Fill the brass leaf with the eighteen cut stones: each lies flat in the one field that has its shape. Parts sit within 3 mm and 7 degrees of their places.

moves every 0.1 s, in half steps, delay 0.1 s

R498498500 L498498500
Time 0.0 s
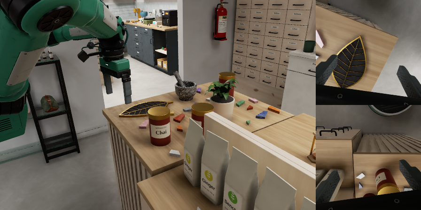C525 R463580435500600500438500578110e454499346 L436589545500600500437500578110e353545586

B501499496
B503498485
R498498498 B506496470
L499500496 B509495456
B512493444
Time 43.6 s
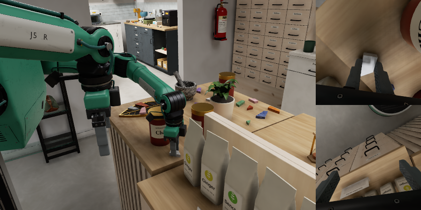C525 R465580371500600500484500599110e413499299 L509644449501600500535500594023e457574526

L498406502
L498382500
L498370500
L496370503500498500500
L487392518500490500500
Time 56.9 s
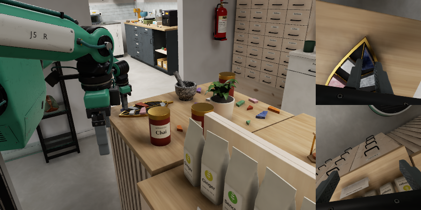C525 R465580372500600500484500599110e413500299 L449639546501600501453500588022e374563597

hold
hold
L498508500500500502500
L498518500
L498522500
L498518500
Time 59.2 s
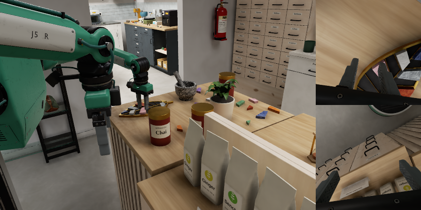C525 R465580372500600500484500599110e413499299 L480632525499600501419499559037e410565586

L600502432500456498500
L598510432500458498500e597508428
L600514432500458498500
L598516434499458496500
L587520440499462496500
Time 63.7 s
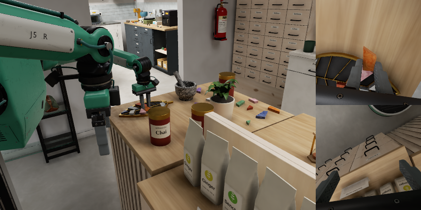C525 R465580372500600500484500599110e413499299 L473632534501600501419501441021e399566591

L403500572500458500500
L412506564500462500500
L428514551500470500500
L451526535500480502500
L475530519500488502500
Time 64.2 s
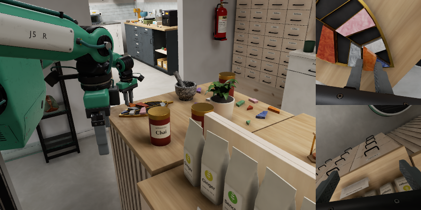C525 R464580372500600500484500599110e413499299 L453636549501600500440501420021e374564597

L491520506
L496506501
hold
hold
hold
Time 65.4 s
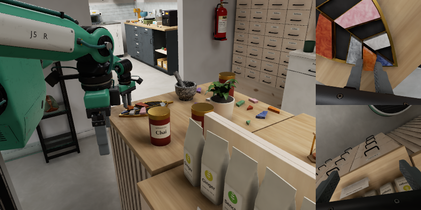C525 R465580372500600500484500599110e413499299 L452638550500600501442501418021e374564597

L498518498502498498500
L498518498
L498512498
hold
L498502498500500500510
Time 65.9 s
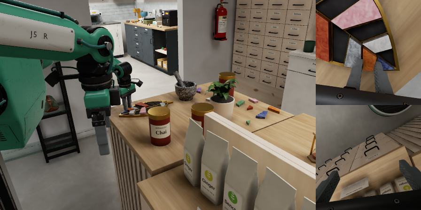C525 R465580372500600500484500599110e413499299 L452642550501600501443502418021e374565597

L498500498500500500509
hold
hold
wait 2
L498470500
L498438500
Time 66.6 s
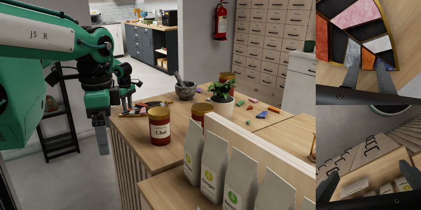C525 R465580372500600500484500599110e413499299 L452642550501600501443501418030e374565597

L500400500
L500378498
L500366498e498470502
L498372498e502470502
L498400500
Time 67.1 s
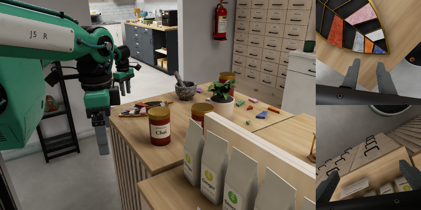C525 R465580372500600500484500599110e413499299 L452614550501600501443502418030e371558598

L498432498
L500466500
L500488500
hold
hold
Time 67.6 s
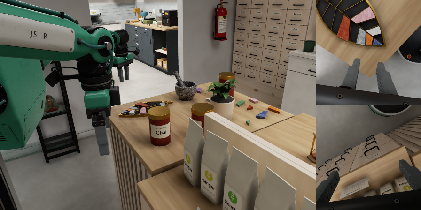C525 R465580372500600500484500599110e413499299 L452602550501600501443501418030e372557597

B499501499
B498506496
B496512492
B493519488
B490526483
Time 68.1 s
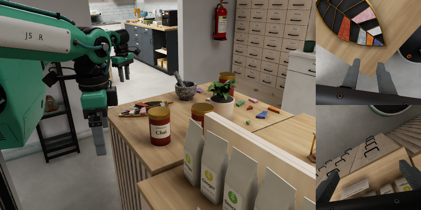C525 R461580373500600500486500599110e408499302 L452602552501600501441502419030e373557601

B488533479
B486539476
B484544473
B483549469
B482554465
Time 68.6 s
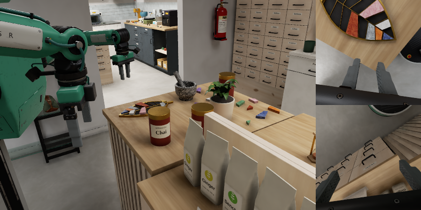C525 R445580383500600500495500600110e386499317 L452602562501600501434502425030e378557618

B480559462
B478563460
B478564459
B477568457
B476570456
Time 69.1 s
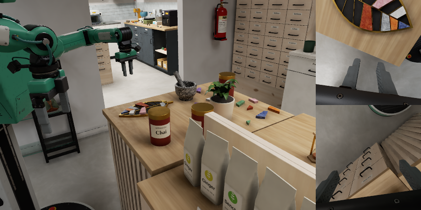C525 R421580402500600500510500600110e353499345 L454602578501600501424502435030e389557644

B476571455
B476572454
B476573454
B476572455
B476571455
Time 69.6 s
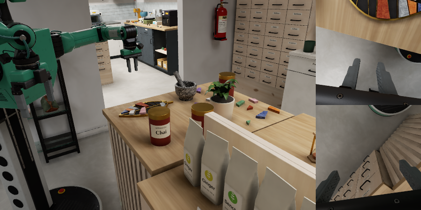C525 R399580427500600500526500597110e322499382 L460602595501600501414502448030e407557671

B477567457
B478565459
B479561461
L497498496 B480559463
B481554466
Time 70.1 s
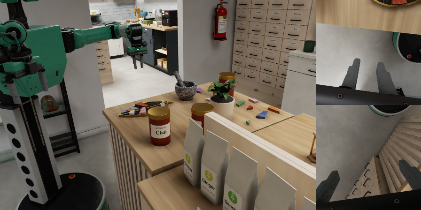C525 R382580453500600500540500592110e300499419 L467602610501600500408501462030e426557692

B483549469
B485543472
B487538475
B488532480
B490526484
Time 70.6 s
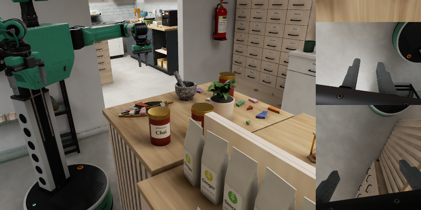C525 R373580470500600500548500587110e288499445 L473602619501600500404501471030e440557705

B493519488
B496512492
B498505496
B499504497
B499508493
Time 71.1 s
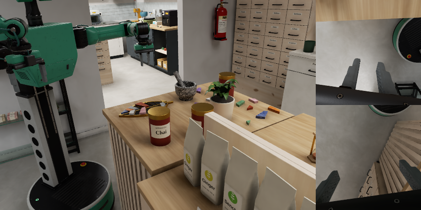C525 R371580475500600500551500586110e285499452 L475602621501600500404501473030e444557708

B499516486
B498523480
B497530474
B496536468
B496542463
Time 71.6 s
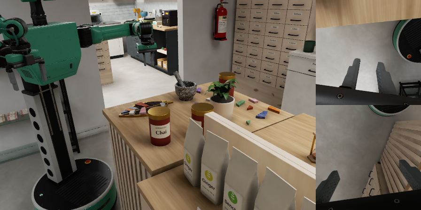C525 R367580484500600500557500582110e280499467 L482602620502600500402502481030e458557710

B496549457
B496554453
B496559448
B495562445
B495566442
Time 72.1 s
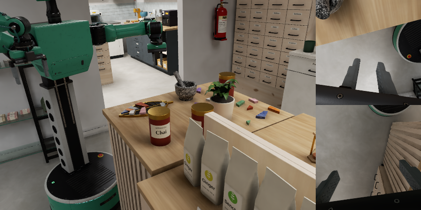C525 R361580503500600500571500571110e272499502 L498602618502600500400502498030e490557710

B495570439
B496572436
B496574434
B495575434
B495576434
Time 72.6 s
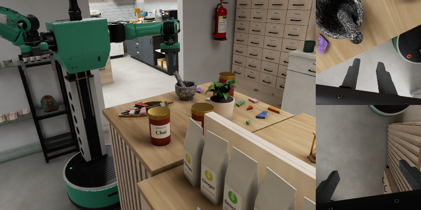C525 R359580530500600500585500553110e272499550 L519602610501600500402501521030e532557702

B495576433
B495576433
B495574435
B496572437
B496569439
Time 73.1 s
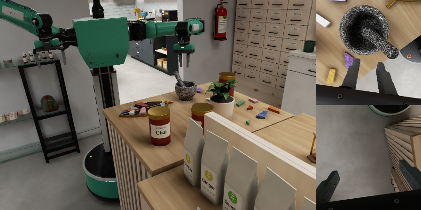C525 R363580558500600500595500531110e283499597 L537602598501600499410501544030e571557684

B495566442
B495561447
B496556450
B496552454
B496546459
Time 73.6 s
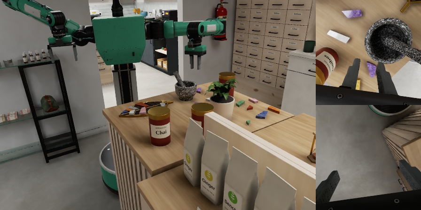C525 R371580579500600500599500512110e299499633 L549602585501600499420501560030e599557663

B496540465
B497534470
B497527476
B498520482
B499513488
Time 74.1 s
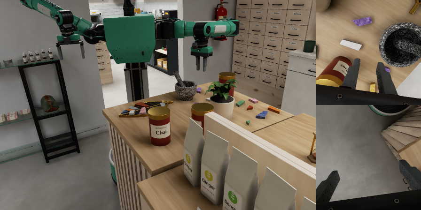C525 R377580589500600500600501502110e311499650 L555602578501600499426501568030e612557650

B499507494
hold
hold
hold
hold
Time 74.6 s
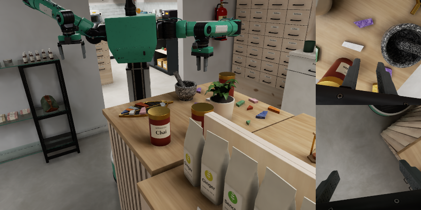C525 R377580590500600500600500501110e312499652 L555602577501600499427502569030e614557649

hold
L523500490500498500507
L547504478500496500500
L575520463500494500500
L595536451500494500500
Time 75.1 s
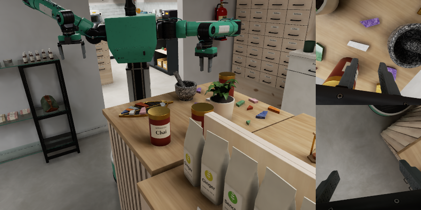C525 R377580590500600500600500501110e312499652 L564604572501600499425501567037e614557650

L606546445500494500500
L608548443500492500500
L608548443500492500500
L610548442500492498500
L610546442500492498500e492504463
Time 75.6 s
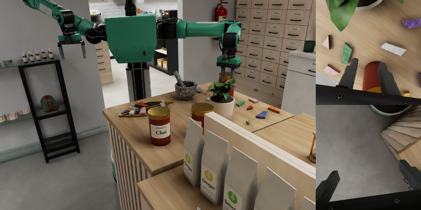C525 R377580590500600500600500501110e312499652 L592617557500600500421500561037e613560648

L606546443500492498500e486506456
L598542446498494498500
L584544455498494498500
L554558472
L522572488
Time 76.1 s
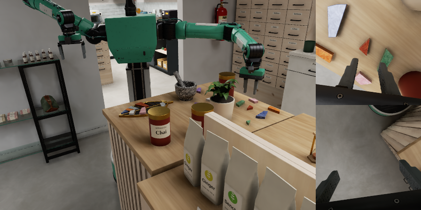C525 R377580590500600500600500501110e312499652 L615630544500600500418500557037e610563637

L502568500
L498552500
L496526501
L496508503500500500500
L498498502
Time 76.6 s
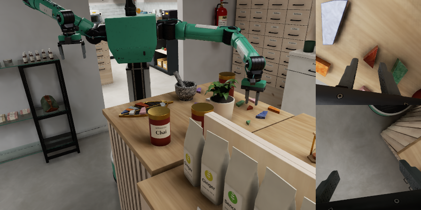C525 R377580590500600500600500501110e312499652 L615641544501600500418501557037e609567636

hold
L498500500
L498510500
L498520500
L498518502
L496510503
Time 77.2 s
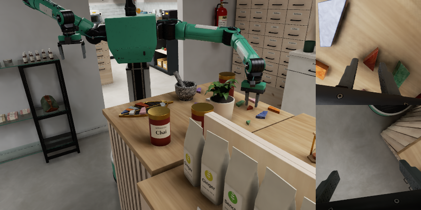C525 R377580590500600500600500501110e312499652 L615645544501600500418500557037e608568635

hold
L498500500
L498498500500500500462
hold
hold
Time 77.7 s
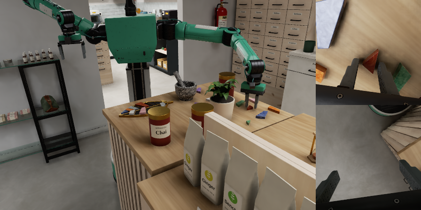C525 R377580590500600500600500501110e312499652 L615646544501600500418500557022e608568634

hold
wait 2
L498472502
L498442502
L498406502
L496384503
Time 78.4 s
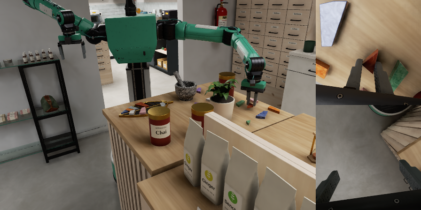C525 R377580590500600500600500501110e312499652 L615638544501600500418501557022e609565636

L486372500
L476370500500502500500e502462500
L470370501
L468372502500502500500
L462386503502504500500
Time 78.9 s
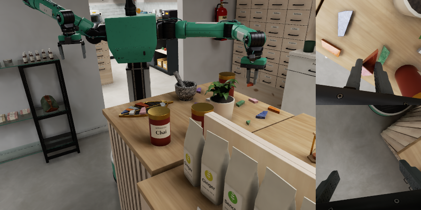C525 R377580590500600500600500501110e312499652 L611606544501600499418501558022e610557637

L451408500
L425442499500506500500
L396474498500508500500
L376492499500510500500
L370498498500512500500
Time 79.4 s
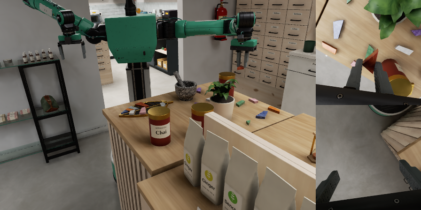C525 R377580590500600500600500501110e312499652 L592589543501600500421501562022e608554632

L368500499500512500500e481494461
L368498499500512502500
L368496499500510502500
L366500499500510502500
L368506499500510500500
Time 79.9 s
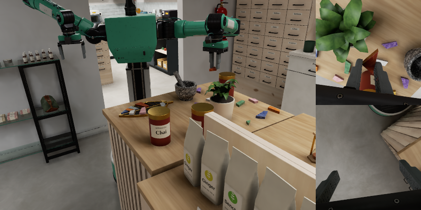C525 R377580590500600500600500501110e312499652 L558589542501600500428501569022e602553621

L370516498500512500500e454496433
L376532497500512500500
L380546498500510502500
L384556500500510502500
L384558500500510500500
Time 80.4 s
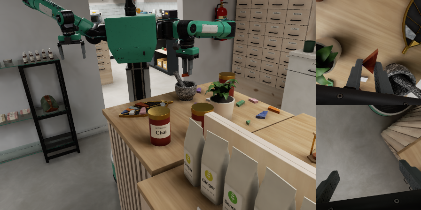C525 R377580590500600500600500501110e312499652 L525597542501600500435501576022e590555604

L382558498500510500500
L382558498500510500500
L382556500500510502500
L384556500498510502500
L384556500498510500500e412526446
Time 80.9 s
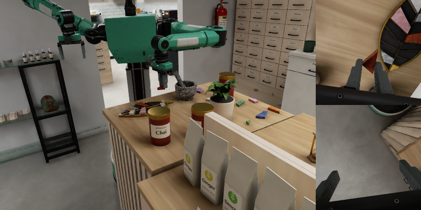C525 R377580590500600500600500501110e312499652 L494613541501600501442500582022e571563589

L384556500500510500500e408524451
L382556500500510500500
L386556497498508500500
L390556499498508502500
L402552499500508502500
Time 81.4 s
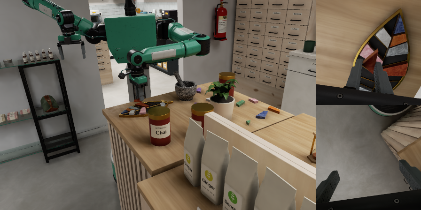C525 R376580590500600500600500501110e312499652 L464628540502600501449500586022e545570578

L435546501500506502500
L466540502498504500500
L490524502
hold
hold
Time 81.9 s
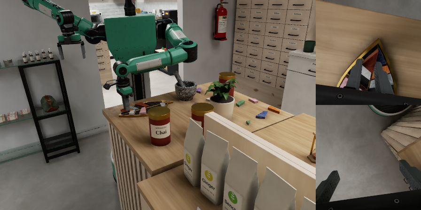C525 R376580590500600500600500501110e312499652 L451638540502600501453500588022e536575576

hold
hold
hold
hold
L504498501
hold
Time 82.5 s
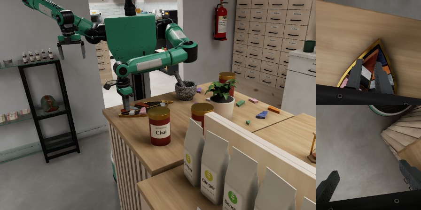C525 R376580590500600500600500501110e312499652 L451638540502600501453500588022e536575576

L505498503
hold
hold
L500508502500500502500
L501518504501500504500
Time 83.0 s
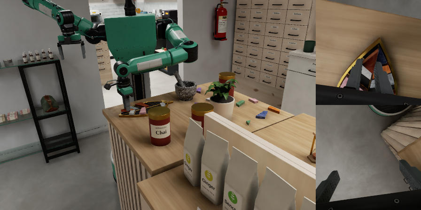C525 R376580590500600500600500501110e312499652 L452638540501600500453500588022e537575576

L501518504
L502510502500498502500
L502504502
L502502502500500500510
L500500502500502500509
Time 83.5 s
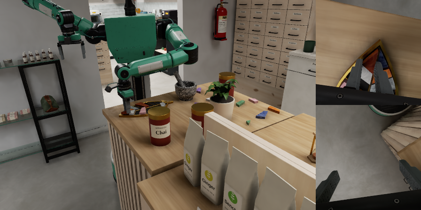C525 R376580590500600500600500501110e312499652 L452642540500600501452499588025e537577577

hold
hold
hold
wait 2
L507474503500498500500
L513454504500498500517
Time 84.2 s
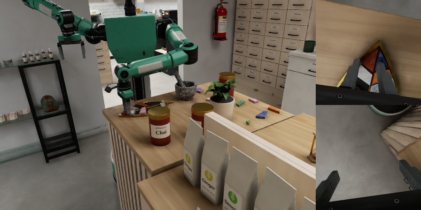C525 R376580590500600500600500501110e312499652 L452641540500600502452499588031e537576577

L540448509500492500500
L570458518500488500500
L602466527500482500500
L615472533500478500500
L623474540500476500500
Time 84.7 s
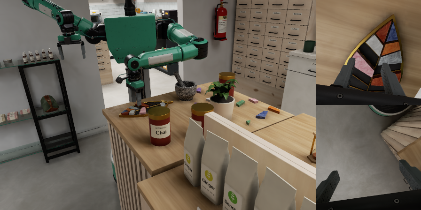C525 R377580590500600500600500501110e312499652 L471631545500600501442499581048e556571582

L622474546500476500500
L616474551500478500500
L615474557502476498500
L614474561502476498500
L611476566500476500500e594478587
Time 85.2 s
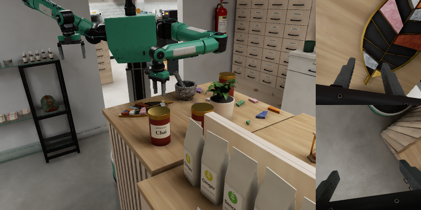C525 R377580590500600500600500501110e312499652 L501624558500600501426500567048e584568600

L608476571500476500500
L605478577502476500500
L599486582502476498500
L596494587500476498500
L591498592500476500500
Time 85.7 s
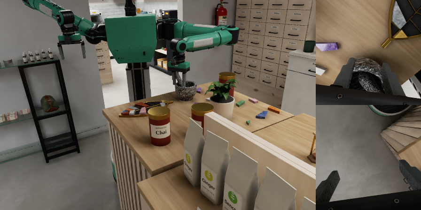C525 R377580590500600500600500501110e312499652 L528620577500600500413500550048e606563628

L588498596500476500500
L582500599502476500500
L579500602502476498500
L573498603500476498500
L562502599500480500500
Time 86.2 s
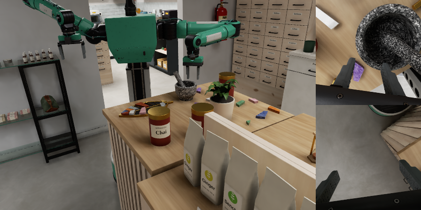C525 R377580590500600500600500501110e312499652 L549620603500600499404500530048e616558667

L546520575500486500500
L527542548502490500500
L512572520
L503590506
L500580502
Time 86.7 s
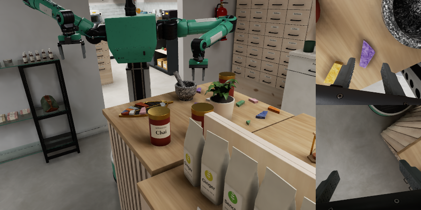C525 R377580590500600500600500501110e312499652 L556634614500600500402500522048e616555680

L499556504
L499526504
L498508502
hold
hold
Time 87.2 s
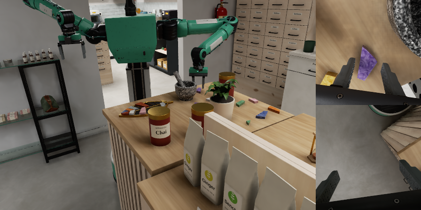C525 R377580590500600500600500501110e312499652 L556642614500600500402500522048e616556678

hold
hold
L498498502
L496498503
hold
hold
